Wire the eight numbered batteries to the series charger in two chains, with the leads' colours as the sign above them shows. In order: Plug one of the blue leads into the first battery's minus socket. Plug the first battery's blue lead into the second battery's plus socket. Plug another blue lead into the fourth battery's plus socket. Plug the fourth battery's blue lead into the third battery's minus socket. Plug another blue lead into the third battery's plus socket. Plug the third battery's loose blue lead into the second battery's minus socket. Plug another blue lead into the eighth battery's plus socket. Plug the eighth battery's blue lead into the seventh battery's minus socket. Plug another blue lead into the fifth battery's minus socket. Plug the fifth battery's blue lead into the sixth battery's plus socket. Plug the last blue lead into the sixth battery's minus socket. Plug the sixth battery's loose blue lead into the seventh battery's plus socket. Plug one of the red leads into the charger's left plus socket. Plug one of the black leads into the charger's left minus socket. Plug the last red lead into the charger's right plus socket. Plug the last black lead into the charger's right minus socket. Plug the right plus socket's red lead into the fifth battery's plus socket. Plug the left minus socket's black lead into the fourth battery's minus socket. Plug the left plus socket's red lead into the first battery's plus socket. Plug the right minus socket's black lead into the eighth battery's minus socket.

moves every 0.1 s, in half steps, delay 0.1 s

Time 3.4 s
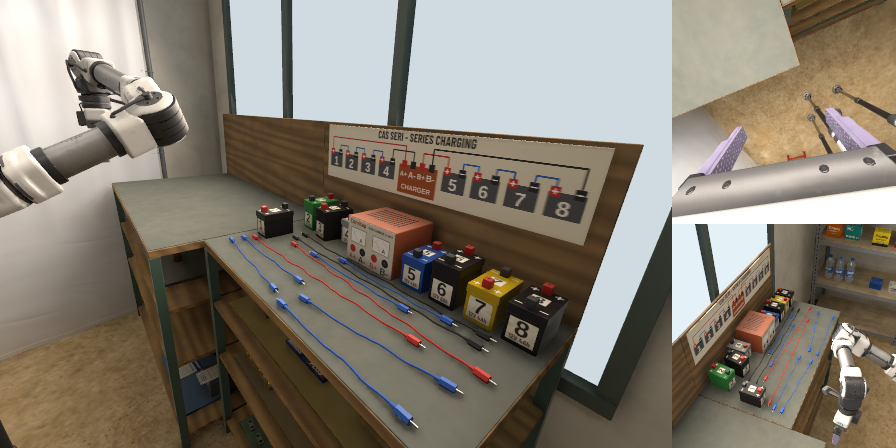C519 R336534468499600500551500414110e404504415

hold
R500494500
R500480500e500482500
R500464500e500464500
R500454500e500454500
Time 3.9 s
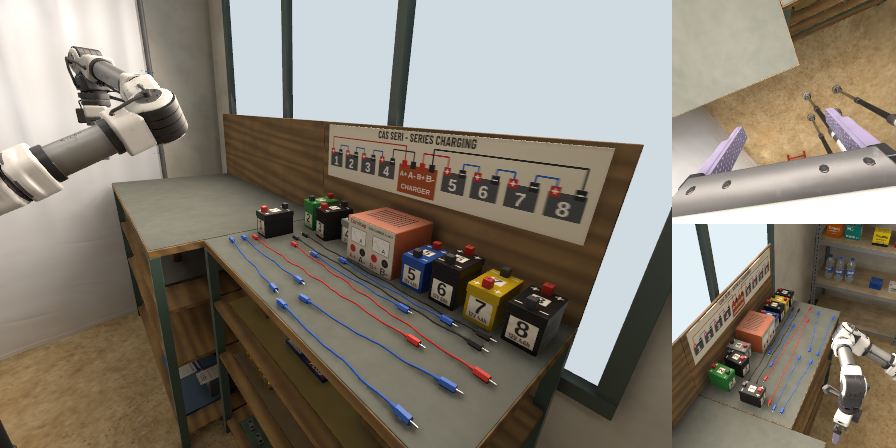C519 R336531468499600500551500414110e404502415

R500458500e500458500
R500470500e502466499
R500486500
hold
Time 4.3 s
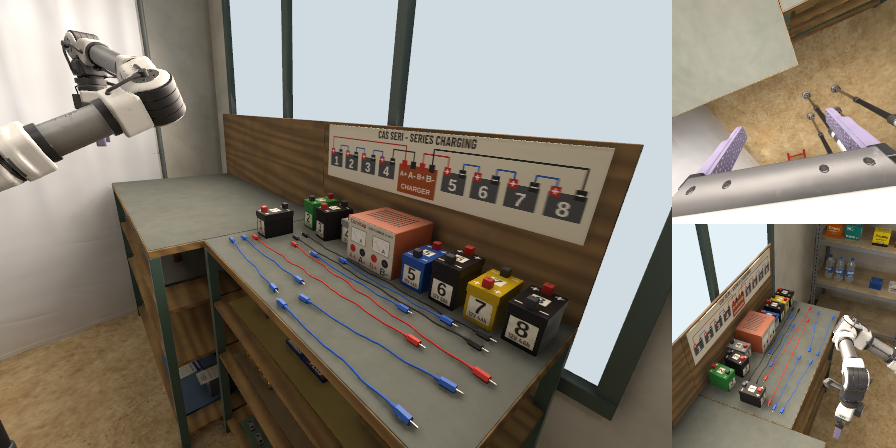C519 R336523468499600500551500414110e404494415

hold
hold
hold
R500500500 B501499500
B507496502
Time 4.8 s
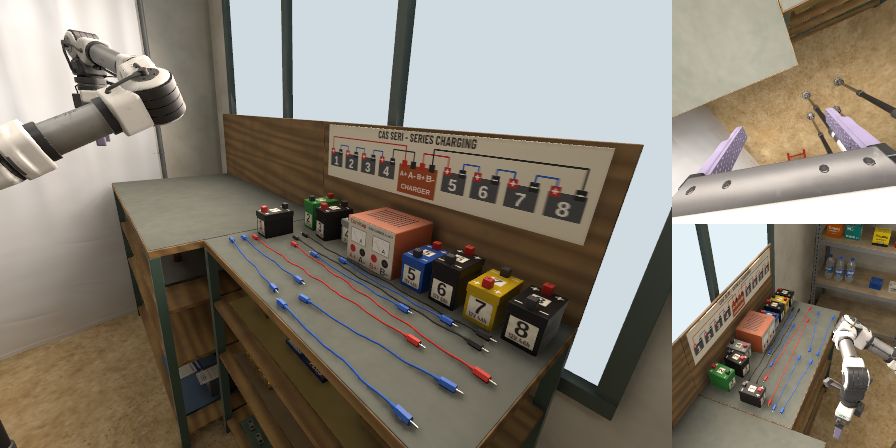C519 R336523468499600500551500414110e404493415

B517490506
B529483510
B539477513
B547472516
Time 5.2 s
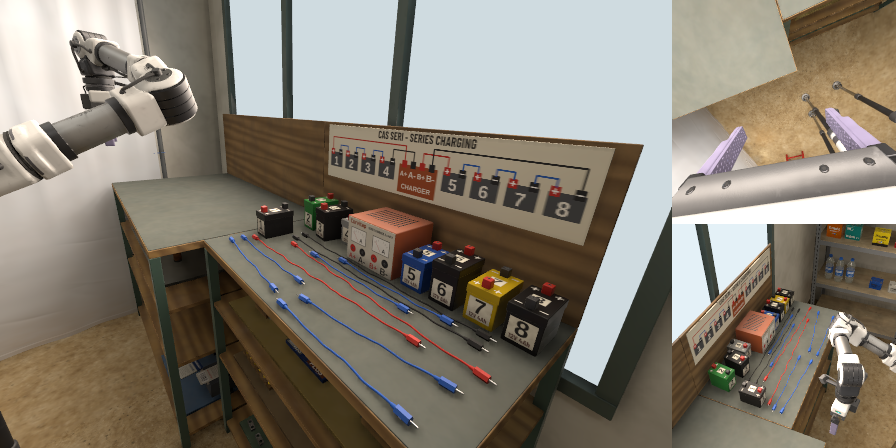C519 R342523469500600500553500415110e410493417

B553469519
B557468520
B558467519
B555468518
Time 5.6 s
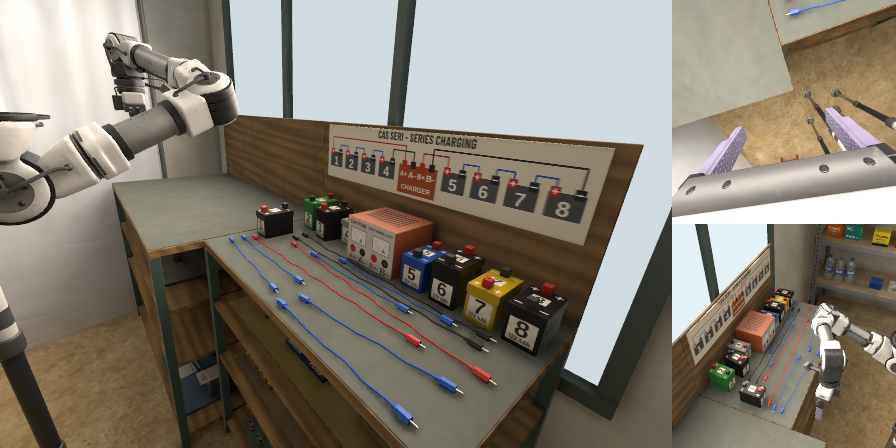C519 R361523472499600500557500418110e430493424

B550471517
B543475515
B534480512
B523486509
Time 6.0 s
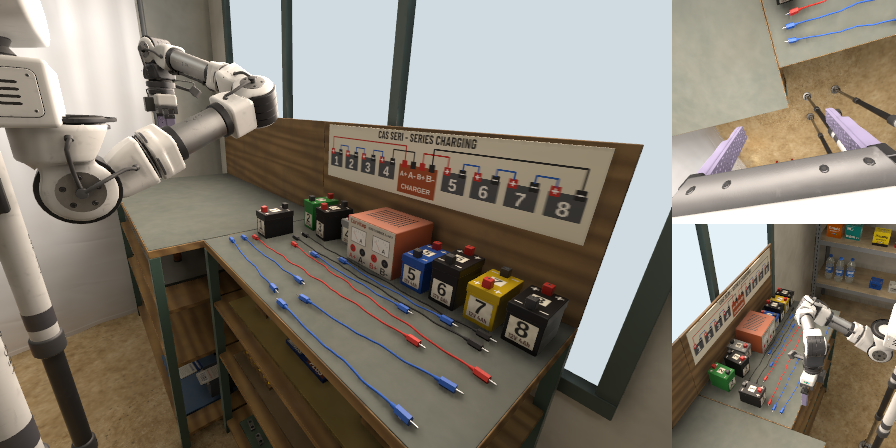C519 R378524476499600500561500421110e450493431

B511494504
hold
hold
hold
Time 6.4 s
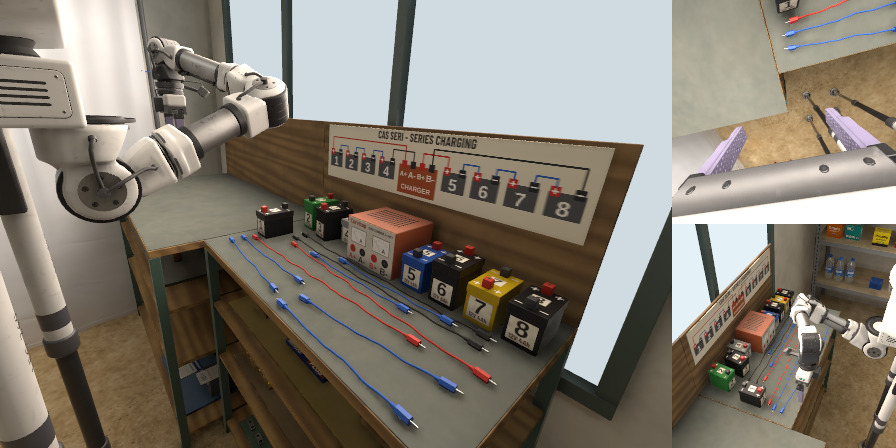C519 R381523477499600500562500421110e456493434

hold
hold
hold
hold
hold
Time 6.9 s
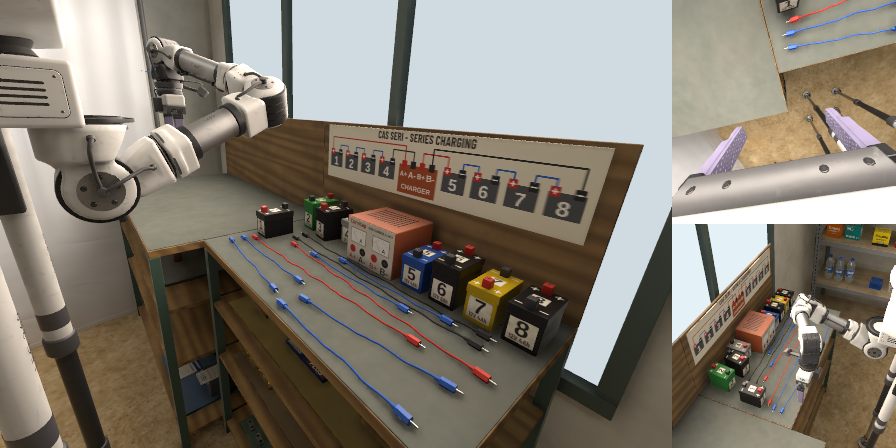C519 R381523477499600500562500421110e455493434

R498500499501500502500
R493500498500502506500e505500494
R490502495498502509500e508498491
R485502492500502513500e511498488
R481500491499504517500e513496486
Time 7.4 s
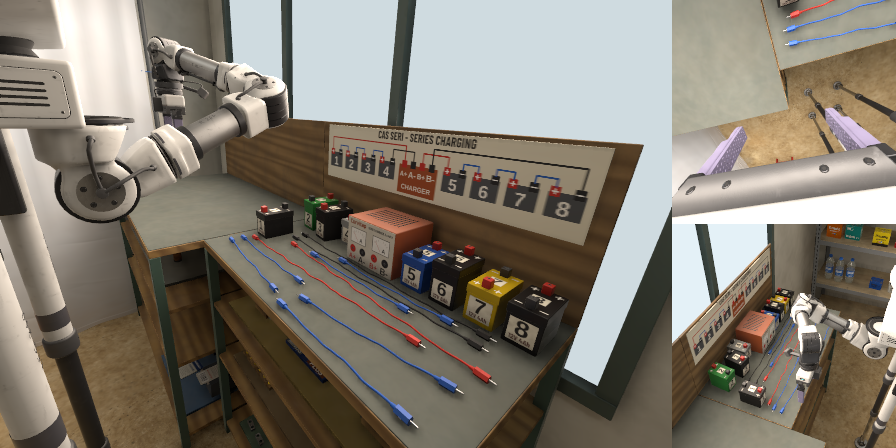C519 R380524476496600499561502421110e456493433

R476500488498506521500e515496481
R473498487497508524500e519496478
R468496484498508528500e520496475
R466490485496510530500e521496473
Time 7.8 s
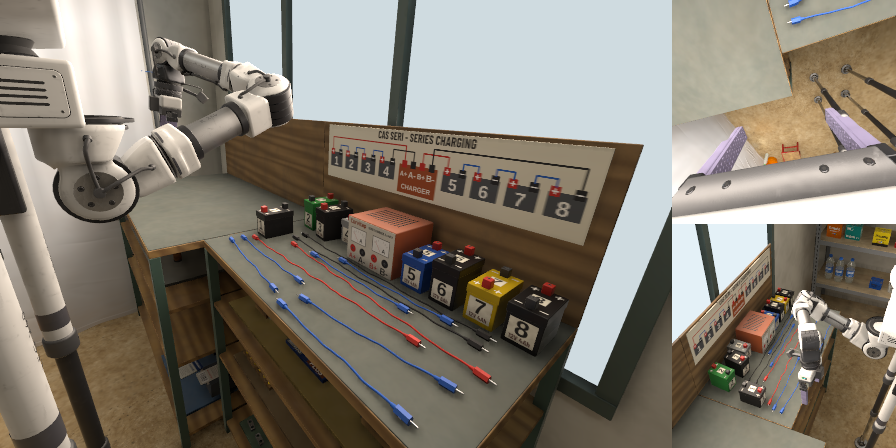C519 R375523474482598499557509418110e459492429

R462486484496512535500e524496468
R460482483494514537500e525494464
R458476483495516541500e526494459
R456468486494520543500e527494457
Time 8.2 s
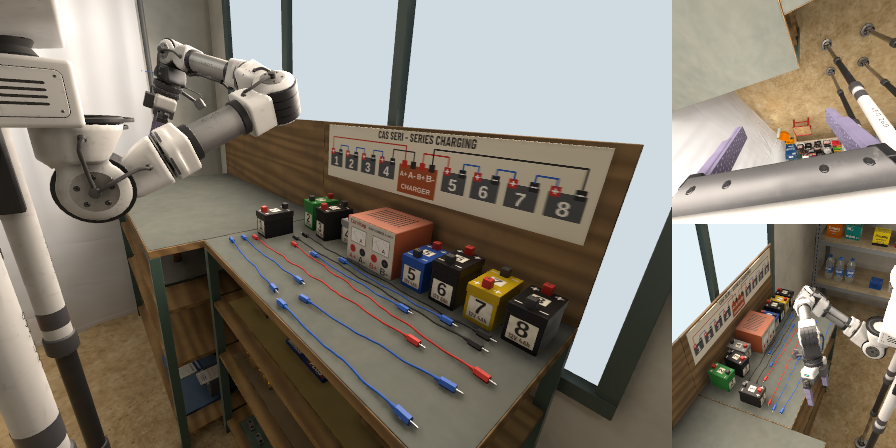C519 R367521471459591499546519414110e464491423

R456458486491524546500e526494455
R457446488486526552500e527496450
R459432487481530558500e527498448
R461418488474532562500e526498447
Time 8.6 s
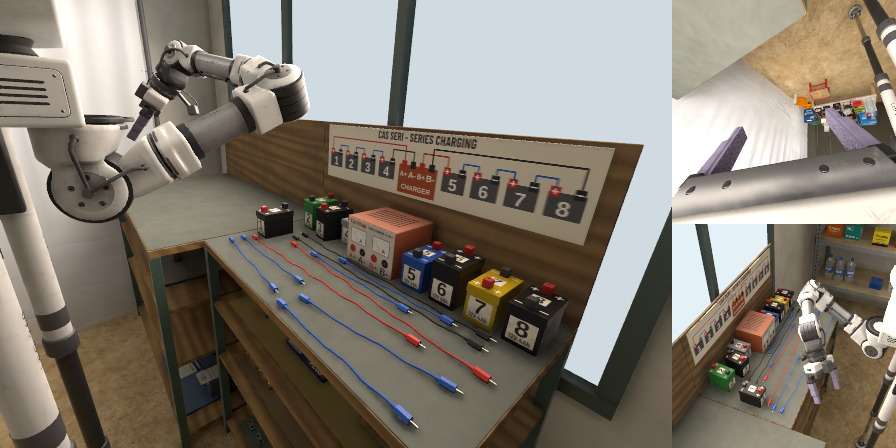C519 R358512468432573502524525406110e469489413

R468406491467534566500e525502449
R480398497463534565500e523506452
R494396508458536564500e521506452
R510398520456538565500e520506453
